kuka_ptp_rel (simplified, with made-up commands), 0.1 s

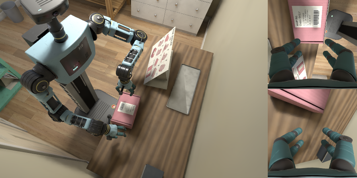R joints 4 10 -5 115 24 -89 -22, 490 -179 121, 42 28 -86, 71 49 50, 49, tips 19 -33 131, 19 33 131, -19 33 131, -19 -33 131. L joints 63 31 -73 117 68 -101 95, 382 62 193, 3 0 -100, -97 -26 -2, 60, tips 19 39 131, 19 -38 131, -19 -38 131, -19 38 131. Torso joints 779. Base. Camera 668 -311 1113, -24 40 -89, 85 53 0

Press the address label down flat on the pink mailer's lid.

R: PTP_REL {A1 0.05, A2 0.02, A3 0.06, A4 -0.13, A5 0.08, A6 0.04, A7 -0.06}
R: GRIP(49.2)
L: PTP_REL {A1 -0.09, A2 0.40, A3 0.30, A4 0.23, A5 0.35, A6 -0.17, A7 -0.16}
L: GRIP(60.1)
